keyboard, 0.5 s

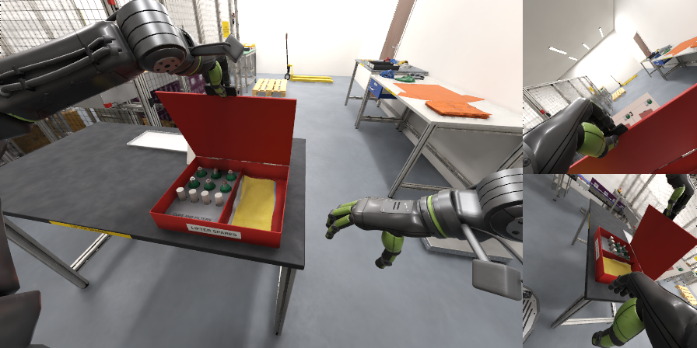R 183 339 202, -7 100 5, -79 -9 61, 82, tips 15 -1 124, 21 95 126, 4 95 125, -12 96 122, -28 96 106. L -93 123 497, 10 84 53, -16 54 -83, 3, tips 15 -37 124, 21 -54 125, 4 -54 125, -12 -54 122, -28 -61 109. Base. Head 12 38. Camera 494, 0 62 79, 100 0 0

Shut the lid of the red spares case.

L> d8 r1 w33 x3 B -34 0 0.0
